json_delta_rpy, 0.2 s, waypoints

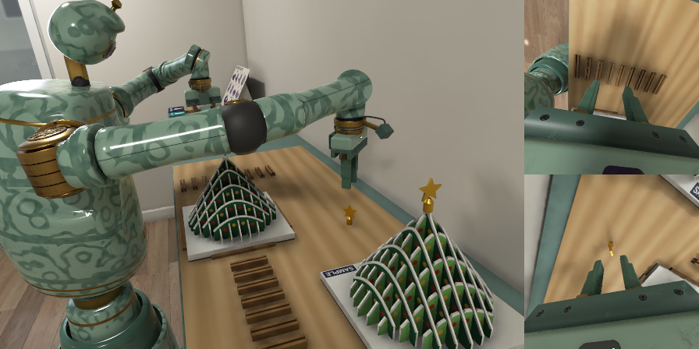R 659 -179 130, 1 0 -100, -74 -68 -1, 30. L 380 280 199, 1 0 -100, 100 1 1, 40. Base. Camera 293 -872 472, 20 90 -38, 97 -25 -8

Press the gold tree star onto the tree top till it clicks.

{"right": {"position": {"x": 0.8, "y": 0.0, "z": -2.5}, "rotation": {"roll": 0.2, "pitch": 0.1, "yaw": 0.0}}, "left": {"position": {"x": 1.2, "y": 0.0, "z": -1.5}, "rotation": {"roll": -0.4, "pitch": 0.1, "yaw": -0.1}}, "base": {"forward": 0.6, "left": 0.2, "turn_left": 0.0}}
